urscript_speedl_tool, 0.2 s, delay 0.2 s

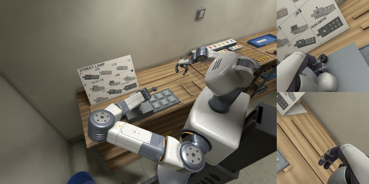R 308 674 844, 0 100 0, -71 0 71, 42, tips 15 18 124, 24 75 126, 6 75 125, -10 40 66, -21 39 60. L -42 765 607, 0 100 0, 60 0 -80, 36, tips 16 -21 124, 25 -71 125, 6 -71 125, -10 -43 56, -22 -42 51. Base. Camera 854, -3 72 69, 100 4 0

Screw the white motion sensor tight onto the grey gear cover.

speedl(in_tool([0.000, 0.000, 0.000, 0.00, 0.00, 0.00]), a=5) # right
rq_move(143) # right
set_thumb([0.000, 0.000, 0.000]) # right
set_index([0.000, 0.000, 0.000]) # right
set_middle([0.000, 0.000, 0.000]) # right
set_ring([0.000, 0.000, 0.000]) # right
set_little([0.000, 0.000, 0.000]) # right
speedl(in_tool([0.000, 0.000, 0.000, 0.00, 0.01, 0.63]), a=5) # left
rq_move(200) # left
set_thumb([0.000, 0.000, 0.000]) # left
set_index([0.000, 0.000, 0.000]) # left
set_middle([0.000, 0.000, 0.000]) # left
set_ring([0.000, 0.000, 0.000]) # left
set_little([0.000, 0.000, 0.000]) # left
set_base([0.000, 0.000, 0.00])
